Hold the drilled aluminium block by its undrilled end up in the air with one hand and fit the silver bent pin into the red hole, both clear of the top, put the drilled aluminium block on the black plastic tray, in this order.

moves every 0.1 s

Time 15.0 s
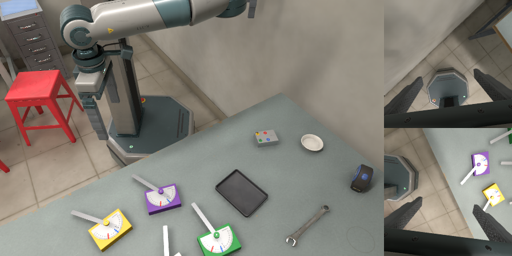C548 R438639388500600500495500400128e515568422 L555635536500600500496500400128e536513600

R499499501 L499499501
R504500502
R512502504500499501460
R524504506500499501460
R537507509500498502469
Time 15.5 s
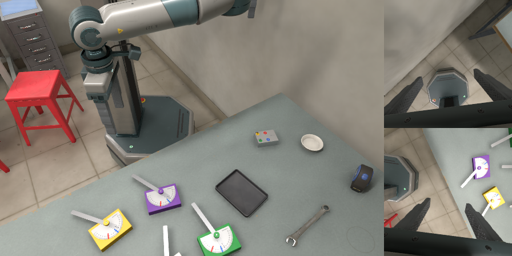C548 R444641389499600500496500400087e518569426 L555635536500600500496500400128e536513600

R547509511500498502500
R554511512499498503500
R557511512499498503500
R559512513499498503500
R559512513500497502500
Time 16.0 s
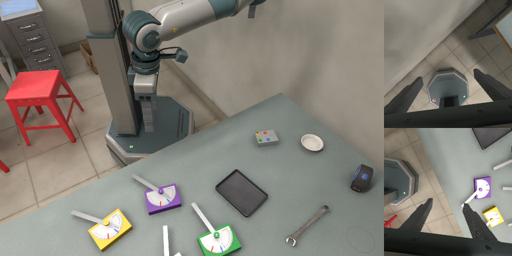C548 R468646393494600499499499400076e534572447 L555635536500600500496500400128e536513599

R559512513500497502500
R559512512500497502500
R560512512500498503500
R560512513500498503500
R560512513500498503500
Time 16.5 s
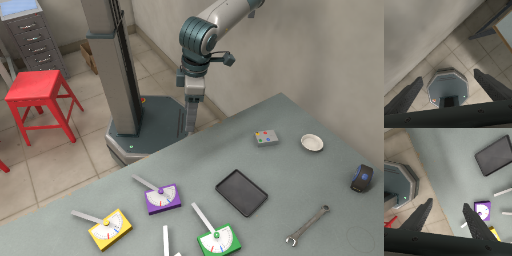C548 R495652398489599499503500400076e543576469 L555635536500600500496500400128e536513599

R559512513499497502500
R559511512499497502500
R559511513499497502500
R559512513500498502500
R559512513500498502500
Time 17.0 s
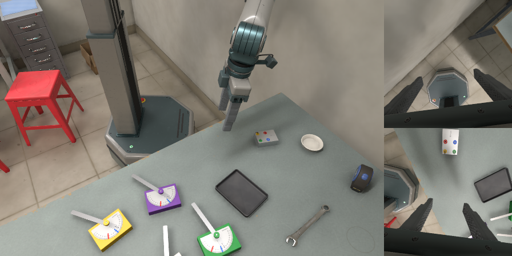C548 R521658402485599498507499400076e547580485 L555635536500600500496500400128e536513599

R559512512500498502500
R559512512500497502500
R559514512499497502500
R558517513499497503500
R557520513499497503500
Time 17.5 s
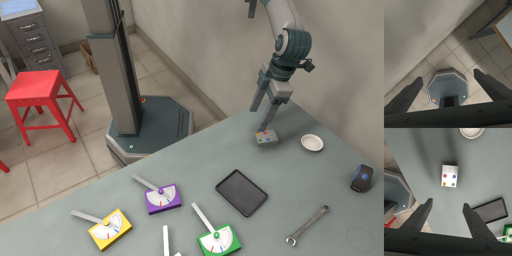C548 R548665407480598497511500401076e547584492 L555635536500600500496500400128e536513599

R554523512500496503500
R549525510500496503500
R539524508500497503500
R528520506499498502500
R515513503
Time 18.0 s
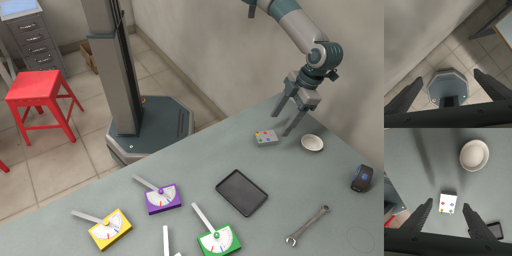C548 R566675410474596496515500401076e545591488 L555635536500600500496500400128e536513599

hold
R501500501500499499500
hold
hold
hold
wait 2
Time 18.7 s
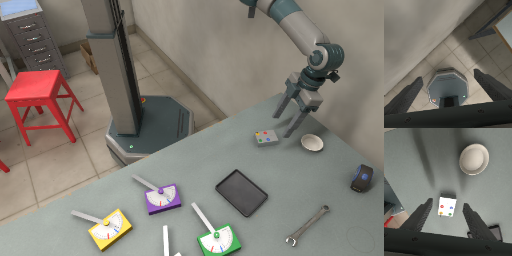C548 R567676410475597496516500401076e545592487 L555635536500600500496500400128e536513599

R498497501
hold
hold
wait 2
Re501491496
Re503480493
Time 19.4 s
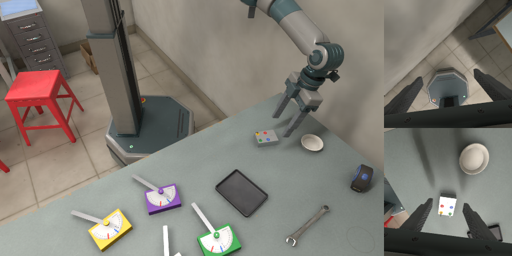C548 R567676410474597496516500401076e545591487 L555635536500600500496500400128e536513599

Re504471490
Re503471489
Re502472487
Re501473484
Re500473482
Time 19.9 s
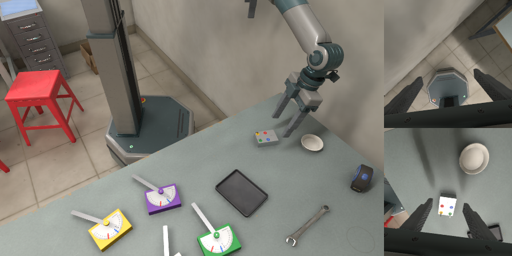C548 R567676410475597496516500401076e547578483 L555635536500600500496500400128e536513599

Re498473483
Re498476481
Re496479481 Le503504500
hold
hold
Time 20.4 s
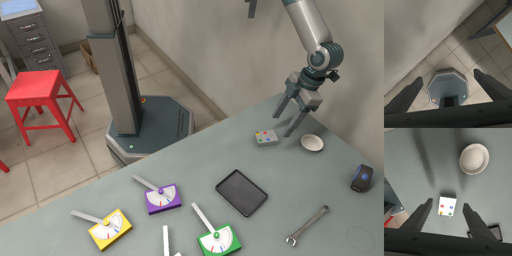C548 R567676410475597496516500401076e546567476 L555635536500600500496500400128e536513599

hold
hold
R497502501
R495508501
R493518500e500522499 Le503504500
R491525500e500529499
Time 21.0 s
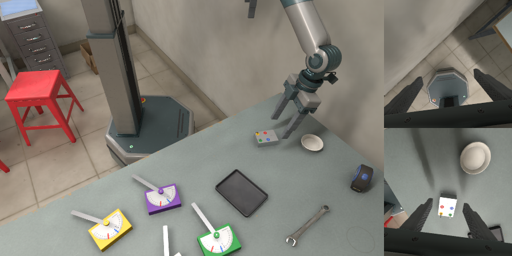C548 R566679410475597496516500401076e546569476 L555635536500600500496500400128e536513599

R491527500500501500500e499532499
R492525500e498530500
R493519500e498525500
R494515500
R496508501
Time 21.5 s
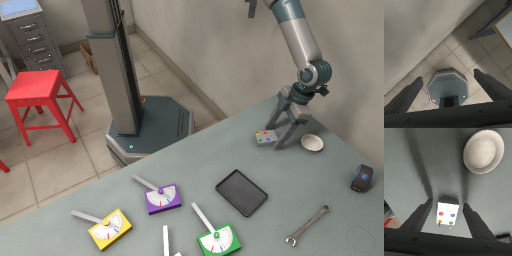C548 R563689410474597496515500401076e545579477 L555635536500600500496500400128e536513600

hold
hold
R499499501500500500460
R499498501500500500460
R499498501500500500460
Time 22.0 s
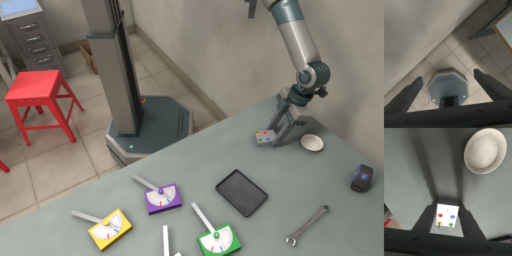C548 R563690410474597496515500401050e545580477 L555635536500600500496500400128e536513600

R499498501500500500490
R499498501500500500490
R499498501500500500490
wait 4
R498492501 L499501496499502498500
R498484501500502500500 L500502489498504496460e503506495
R499473501500507500500 L501505479496507493460e505511493
R499466502500513500500 L502507471494509490460e508517493
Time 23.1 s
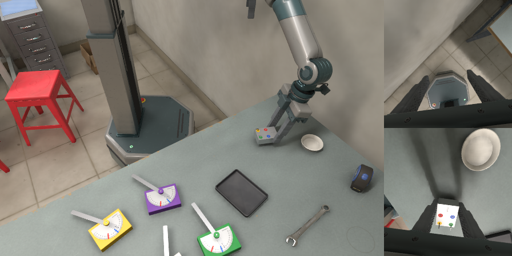C548 R563685410475597498510500401050e546577477 L555636531505600497490498401086e537514598

R499461503499517500500 L502509463492511487460e509521490
R500460505499520500500 L503509458492512485460e510523487
R501463508499521499500 L503509455491513485460e511526486
R503469512499521498500 L503509454491514485470e511529486
R505477517499521497500 L503509454491514485500e513536489
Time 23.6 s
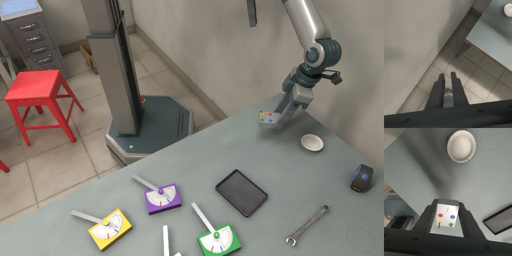C548 R564670413477597504480499402050e546566479 L557641512524596482470490405016e540523593

R508482521498521496500 L503509454491514484500e513539489
R509487524497520496500 L503509454491513484500e512541487
R510490525497520495500 L503508454490513484500e512544488
R510493527497520495500 L502508455491514484500e509541487
R510494527497520495500 L502507454491514484500e508544488
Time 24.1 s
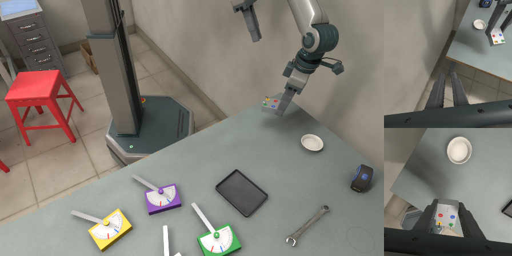C548 R569666423486599505451498413050e547560488 L558645492539585464449487415016e545540587

R510494528497520495500 L502508454491514484500e507549488
R510494527497520495500 L502508454491513484500e507555491
R511494527496520495500 L502508455491513484500e505555492
R511494527496520495500 L503508457491513484500e502552491
R510494526497519495500 L504508457491514484500
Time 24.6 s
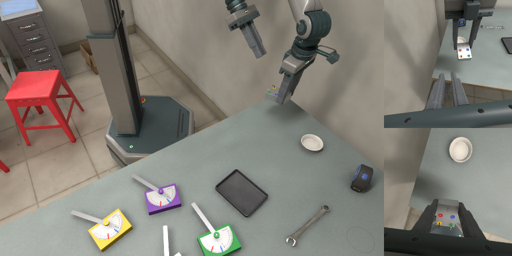C548 R574665433494600503428498430050e548556500 L559649473547571447432491427016e547561582

R509495524497517495500 L505509459491514485500e499555496
R506496518498513496500 L508510462491513485500
R504497513498509497500 L509510467492512486500e496555499
R502496508499505499500 L508508475493510488500e496542502
L505506483495507492500e496535502
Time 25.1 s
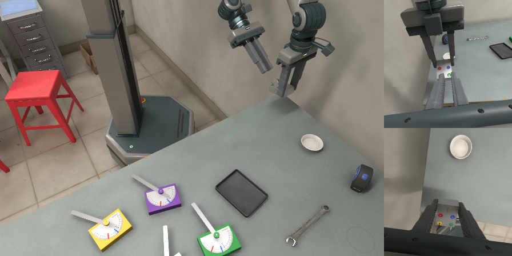C548 R577664440500600500416500445050e547555509 L563654456548552429418499443016e545582579

Le498522503
L501501498
hold
L500499501500500499500
hold
hold
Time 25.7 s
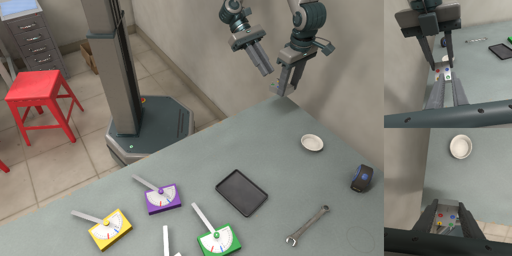C548 R577664440500600500416500445050e547555510 L563654454548550428417500445016e545587580

L502503499
L505507495500499501500
L507510492
L507510490
L507508491
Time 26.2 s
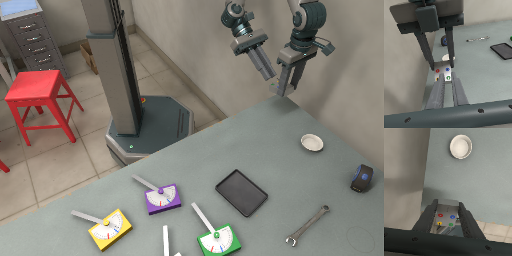C548 R577664440500600500416500445050e547555510 L565657452548551428417499444016e543590577

L506506493e494514493
L503503496e496513498
L501501498e497513501
hold
R499498501
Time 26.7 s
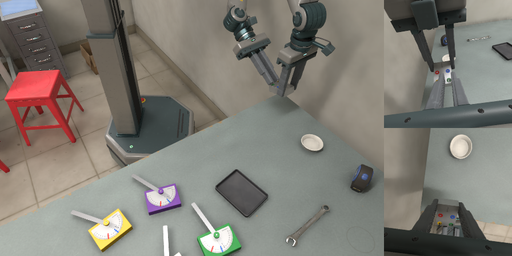C548 R577664440500600500416500445050e547555510 L568660449548551428417499444016e542594576

hold
hold
L499498501499500500484
hold
hold
hold
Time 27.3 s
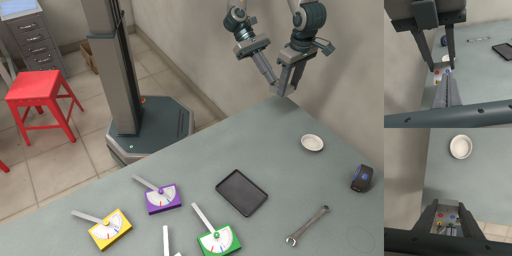C548 R577664440500600500416500446050e547555510 L568660449548550428417499444001e542595577

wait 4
L498497502
hold
hold
R499498500500500499500 L499498502
hold
hold
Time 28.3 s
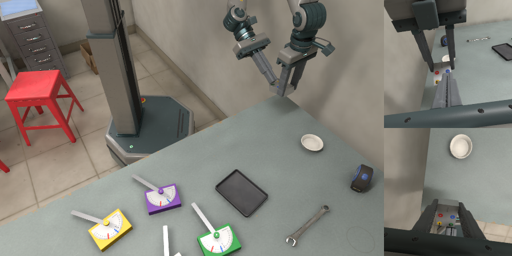C548 R577664440500600500416500446050e547555509 L568660449548550428417499444001e542595577

L498494503
L497490504
L497487505
L497486505
L497486505
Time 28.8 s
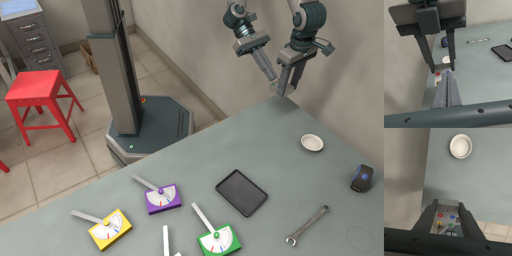C548 R577664440500600501416500446050e547554509 L567656450548550428417499444001e543593578

R499499501 L498485504
L504487503
L512489500e501490497
L519493499e500491495
L522495498
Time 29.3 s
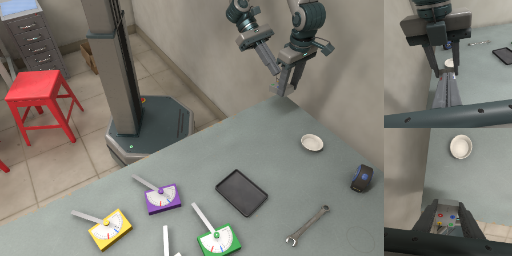C548 R577664440500600500416500446050e547554509 L571652450548550428417499444001e544588579

L519499499
L514501499
hold
hold
hold
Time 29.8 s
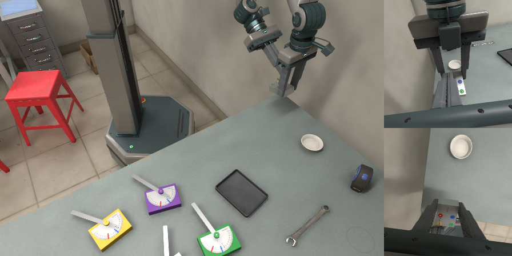C548 R577664440500600500416500446050e547554509 L577652449548550428417499444001e544588578

hold
L500500501503499499500
L500501501505499498500
L500501500505499498500
L498501500504499499500
hold
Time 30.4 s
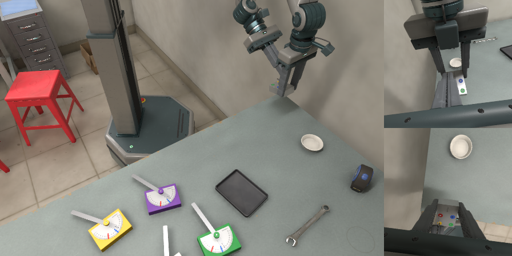C548 R577664440500600500416500446050e547554509 L577653449549553431418503444001e543585575

L499499501
hold
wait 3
L498499501
hold
L499501500
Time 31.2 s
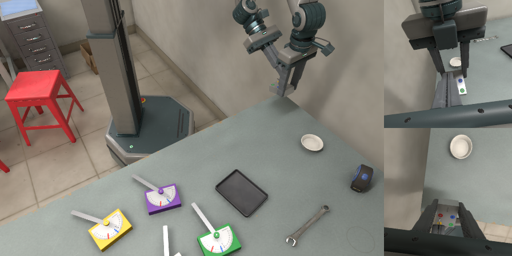C548 R577664440500600500416500446050e547554509 L577653449550554432418504443001e542585574

L499503500
L500505499e497512498
L500506499e497516500
L500507499e496519500
L500507500e497514499
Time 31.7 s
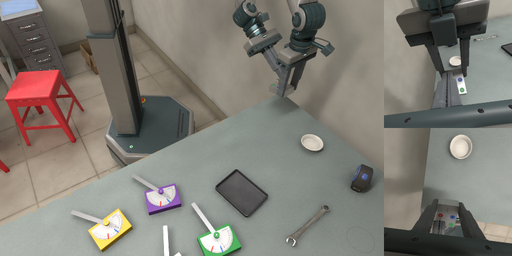C548 R577664440500600500416500446050e547555509 L577656448550554432418504443001e541589574

L500507500e496512498
L500506500e497508497
L500504500e497505497
L499502500e498503497
Le498502497
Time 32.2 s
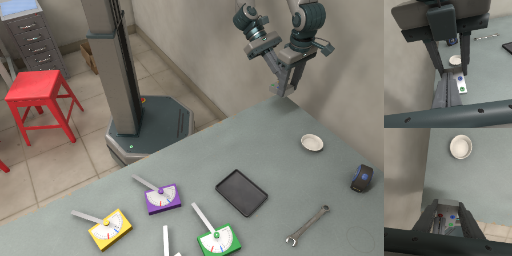C548 R577664440500600500416500446050e547555510 L577658448550553432418504443001e541592573

L499500501
hold
hold
L499500501500500500513
hold
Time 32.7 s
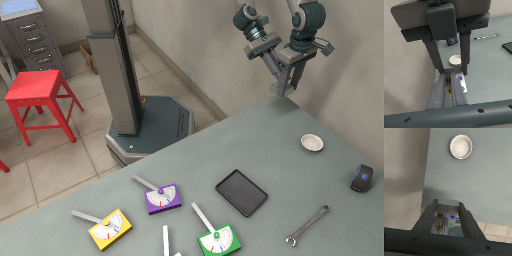C548 R577664440500600500416500446050e547555510 L578659448550553432418504443014e540593573

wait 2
L498498502
L496495504
L494492507
L490488511
L485485513e507492510
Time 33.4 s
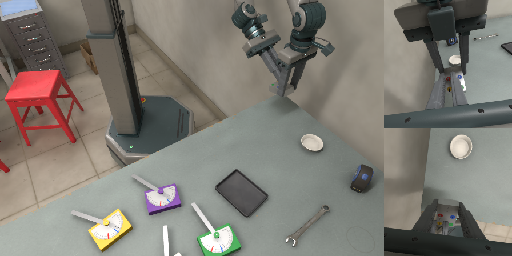C548 R577664440500600500416500446050e547554509 L576657449550553432418504443014e542592575

L476484511e506492508
L471485507e504492505
L472489504e502495502
L478492502e500498498
L487495502e500499499
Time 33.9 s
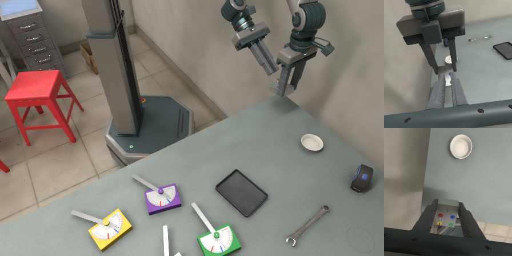C548 R577664440500600500416500446050e547555509 L566652452550553432418504443014e544589578

Le500500500
hold
hold
hold
R496498495500497501500
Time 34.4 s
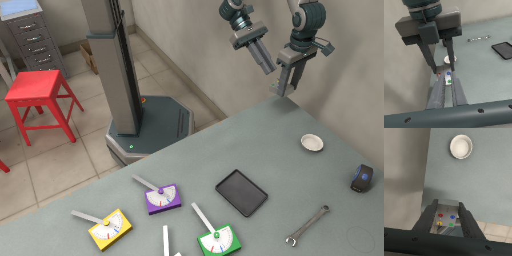C548 R577664440500600500416500445050e547555509 L565651453550553432418504443014e544588578

R492499489500493501500
R488500482500488502500
R486501477500485502500
R483502471500482503500
R481503467500480504500e501505468
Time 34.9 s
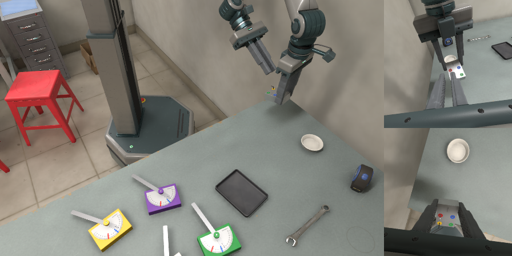C548 R572665431497600500429498429050e548556503 L565651453550553432418504443014e544588578

R479503465500478504500
R479503465500478504500
R479502465501477504500
R479502465500478504500
R479502464500477504500
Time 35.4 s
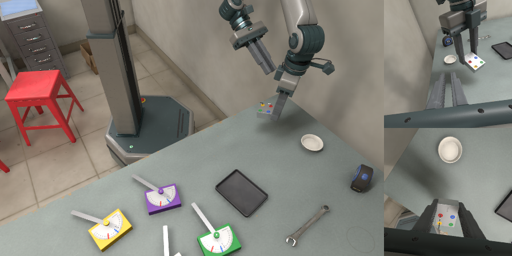C548 R563667415491600499457495410050e547557489 L565651453550554432418504443014e544588578

R479502464500478504500
R479502464500478504500
R479502465500478504500
R479503465500477504500
R480502464500477504500e493507469
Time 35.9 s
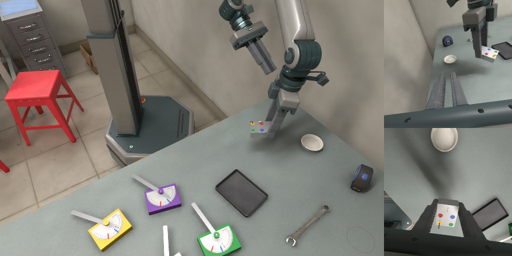C548 R554669399485599495491494401050e545561476 L565651453550553432418504443014e544588578

R480502464500478504500
R480502464500478504500
R480502464500478504500
R480502464500477504500
R480502464500478504500
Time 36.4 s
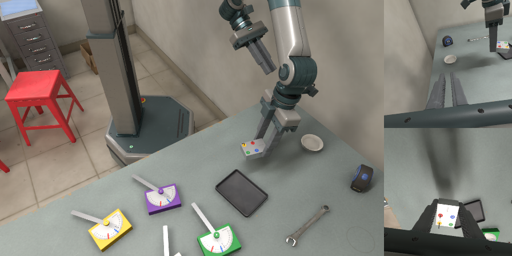C548 R545671383482598490526495403050e542563464 L565651453550553432418504443014e544588578

R479502464500478504500
R480503464500478504500
R480503464500477504500
R481506466500478503500
R482511468500480503500
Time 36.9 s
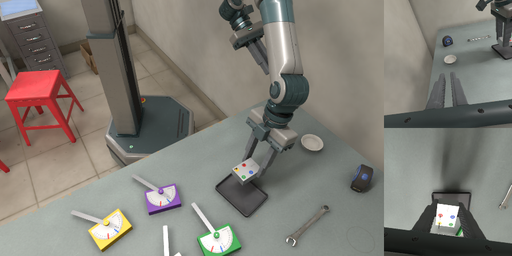C548 R537674367481597485557499418050e537566452 L565651453550554432418504443014e544589578

R487521477499486502500
R492530486499491502500
R496531495e493530489
R498526500
R498517501
